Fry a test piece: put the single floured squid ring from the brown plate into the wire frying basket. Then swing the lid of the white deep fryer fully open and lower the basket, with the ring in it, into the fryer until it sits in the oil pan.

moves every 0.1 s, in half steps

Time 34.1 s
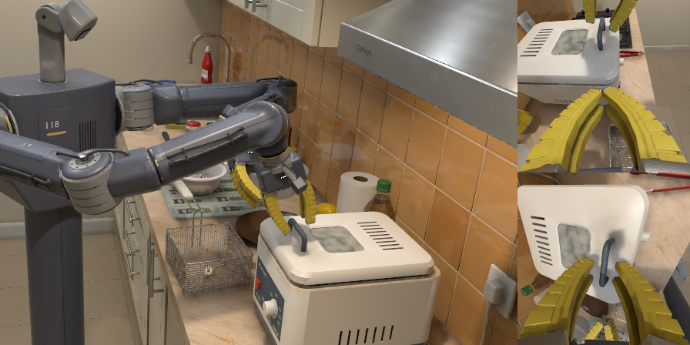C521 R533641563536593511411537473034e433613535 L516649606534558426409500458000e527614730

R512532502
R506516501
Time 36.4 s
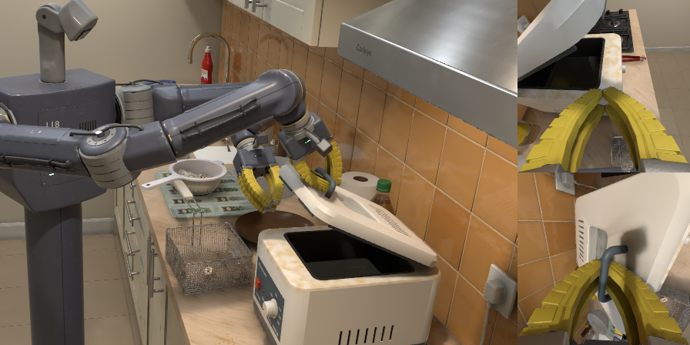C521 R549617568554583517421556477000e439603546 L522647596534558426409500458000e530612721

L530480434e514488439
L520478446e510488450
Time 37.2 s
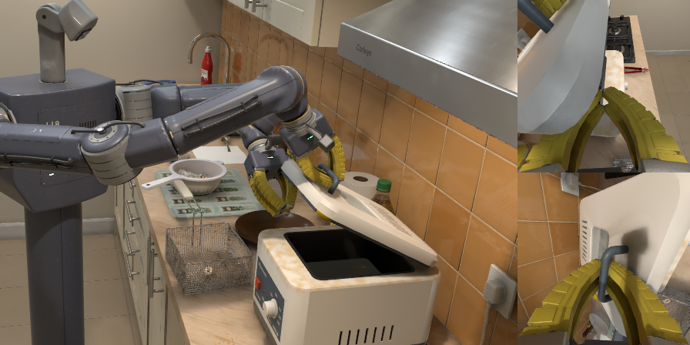C521 R550616569555582517421557477000e440602547 L528643582534558426409500458000e533609709

R498500500
hold
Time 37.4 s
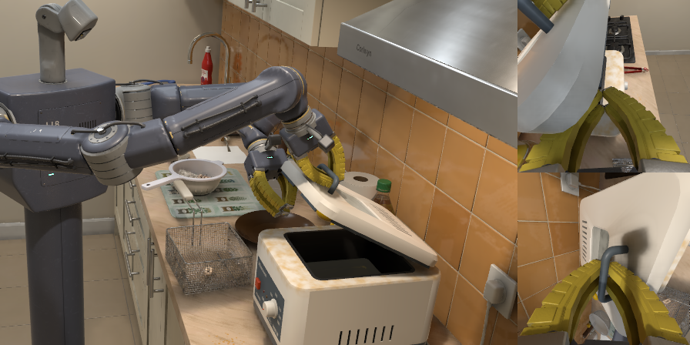C521 R550616569555582517421557477000e440602547 L527642582534558426409500458000e533609709

hold
hold
R500500500 L500500500
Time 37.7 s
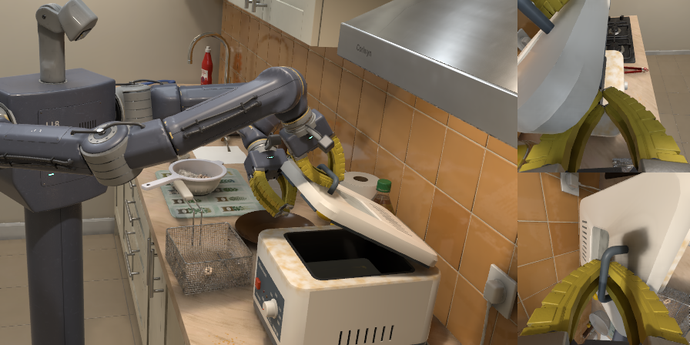C521 R550616569555582517421557477000e440602547 L527643582534558426409500458000e533609709

hold
hold
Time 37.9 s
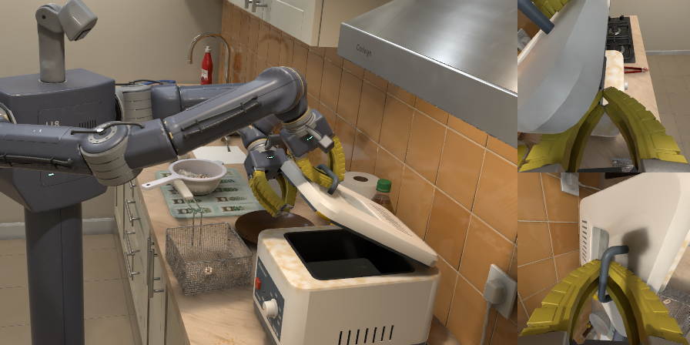C521 R550616569555582517421557477000e440602547 L527643582534558426409500458000e533609709

hold
hold
R500500500500500500520
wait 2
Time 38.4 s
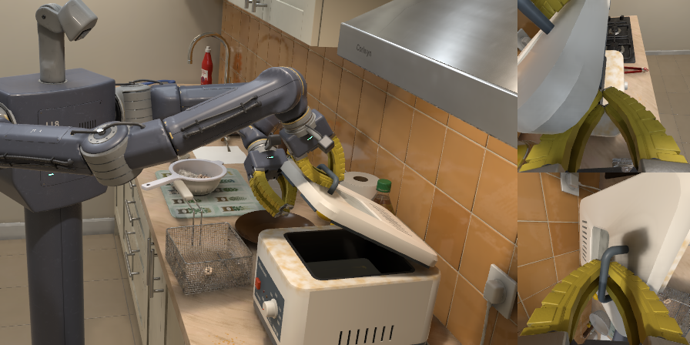C521 R550616569555582517421557477000e440602547 L527643582534558426409500458000e533609708

hold
hold
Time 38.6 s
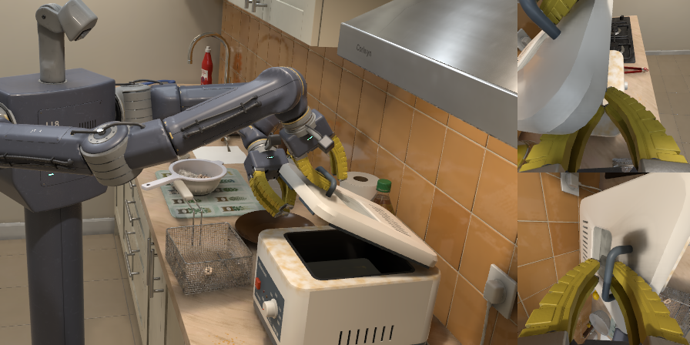C521 R550616569555582517421557477021e440602547 L527643582534558426409500458000e533609708

hold
hold
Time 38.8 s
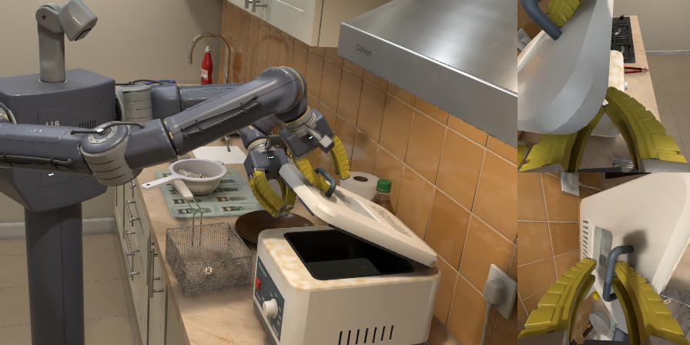C521 R550616569555582517421557477027e440602547 L527643582534558426409500458000e533609708

R500500500
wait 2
R493488497
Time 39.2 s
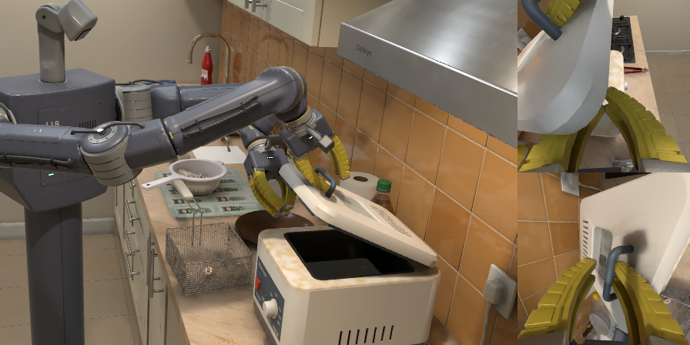C521 R550616569555582517421557477027e440602547 L527643582534558426409500458000e533609709

R481466493
R468444487
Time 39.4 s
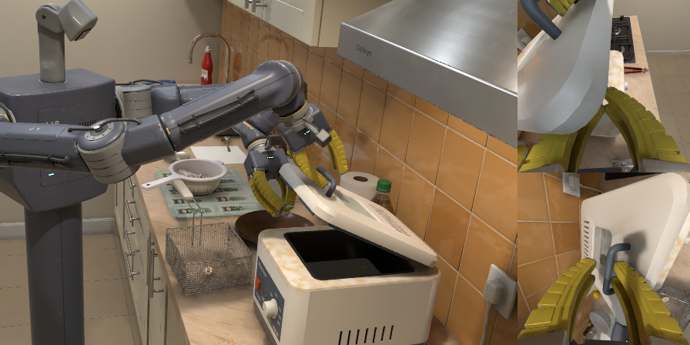C521 R548611567555582517421557477027e439601545 L527643582535558426409500458000e533609709

R459428484
R462428466500500500533 L507492503498500498500
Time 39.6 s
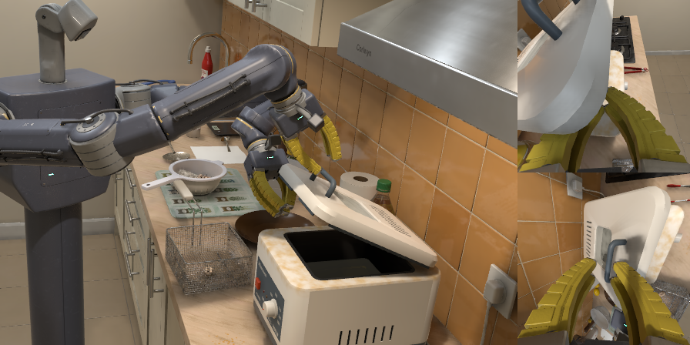C521 R543603565555582516422558477027e436596543 L527642582535557426409500458000e533609709

R470440438 L517476505493500497500
R480460416 L530462509489498496500
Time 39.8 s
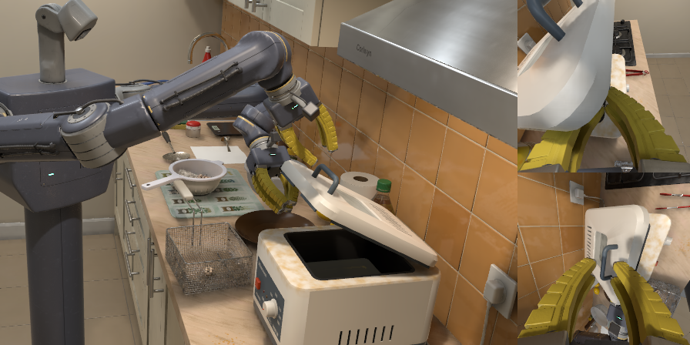C521 R540597557555582516422558477030e433591540 L530639583536555424409500457000e533609710

R493478404 L538454510487498494500
R500486397500500498500 L549446514487498494500
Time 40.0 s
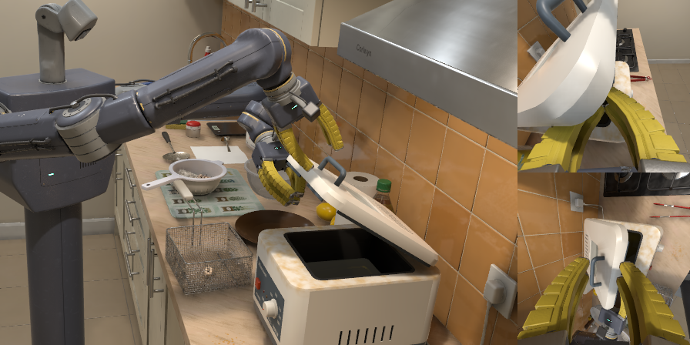C521 R540595547555582517422558477055e431588539 L534634584538550422410500456000e532610713

R499488395497502496500 L560434519485498492500
R499488395496504490500 L575426522483496493500e487492545
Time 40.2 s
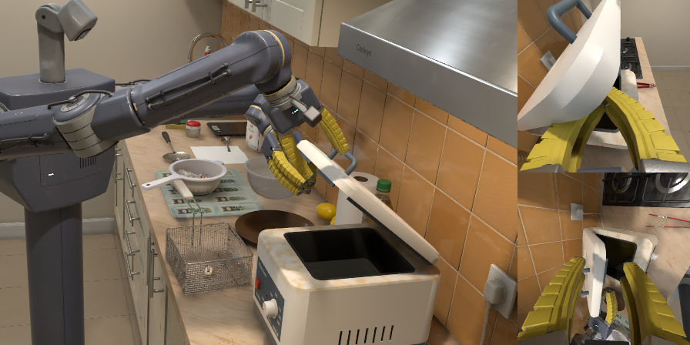C521 R539594535557581516423559477061e431586539 L540627586540544420410500455000e531610717

R502488396493508483500 L583428527483494493500
R501488394491510479500 L590432530485490492500
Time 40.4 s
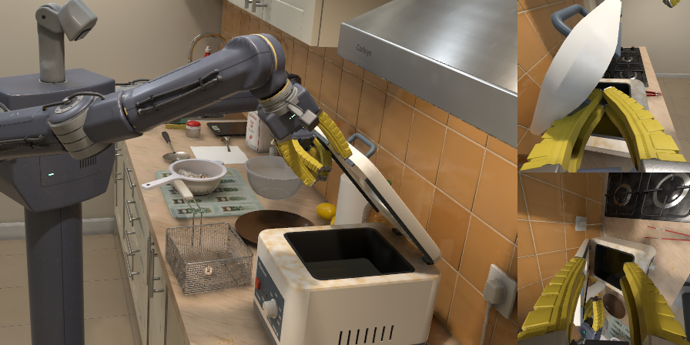C521 R539593524563577512426564478061e429586537 L549619589544538419412500453000e530609722

R501486394490512477500 L596440531485490492500
R501486394488514478500 L600450532485488492500
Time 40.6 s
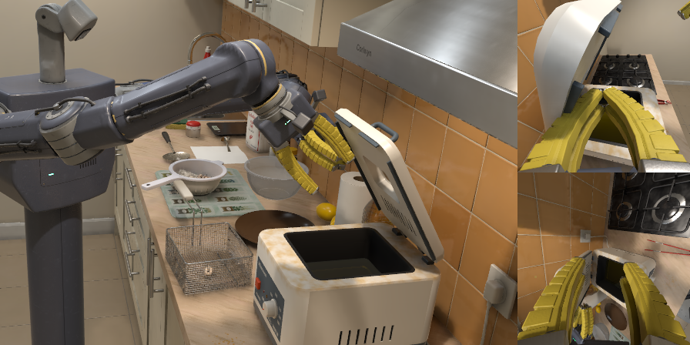C521 R539591512569572507431569478061e426588533 L560613592548533418414500449000e529609725

R501488394488514476500 L605462534487486492500e493506521
R502488398488514476500 L605472534487486492500e495506517
